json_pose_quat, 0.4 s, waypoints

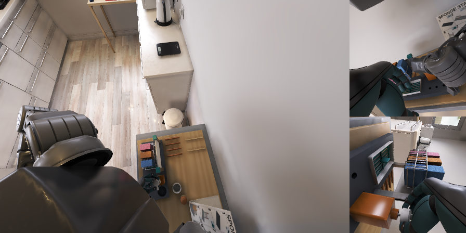R 67 45 147, 75 -48 -46, 58 81 11, 24, tips 14 26 124, 23 65 126, 6 65 125, -10 43 56. L -149 163 243, 19 -9 -98, -97 11 -20, 52, tips 15 -13 125, 23 -81 126, 7 -80 125, -10 -40 66. Base. Camera 197 45 888, 25 30 -92, 77 -64 0
{"right": {"position": [0.067, 0.045, 0.147], "rotation": [0.509, 0.289, 0.803, -0.114], "gripper": 0.024, "thumb": [0.014, 0.026, 0.124], "index": [0.023, 0.065, 0.126], "middle": [0.006, 0.065, 0.125], "ring": [-0.010, 0.043, 0.056]}, "left": {"position": [-0.149, 0.163, 0.243], "rotation": [0.042, -0.660, 0.744, -0.096], "gripper": 0.052, "thumb": [0.015, -0.013, 0.125], "index": [0.023, -0.081, 0.126], "middle": [0.007, -0.080, 0.125], "ring": [-0.010, -0.040, 0.066]}, "base": [0.000, 0.000, 0.000]}

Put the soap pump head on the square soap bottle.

{"right": {"position": [0.066, 0.044, 0.143], "rotation": [0.513, 0.289, 0.800, -0.114], "gripper": 0.009, "thumb": [0.016, 0.050, 0.116], "index": [0.022, 0.051, 0.122], "middle": [0.005, 0.055, 0.120]}, "left": {"position": [-0.150, 0.163, 0.243]}}
